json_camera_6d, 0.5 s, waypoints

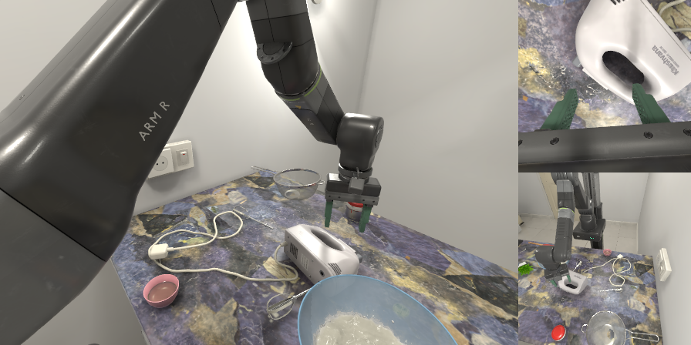R 207 125 575, -1 91 40, -97 -11 21, 69. Camera 457, 1 -91 -40
{"arm": {"position": [0.207, 0.125, 0.575], "rotation": [-0.235, 0.390, -0.891, -0.972, -0.106, 0.210], "gripper": 0.069}}

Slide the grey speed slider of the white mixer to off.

{"arm": {"position": [0.205, 0.130, 0.577], "rotation": [-0.231, 0.392, -0.891, -0.973, -0.103, 0.207], "gripper": 0.069}}
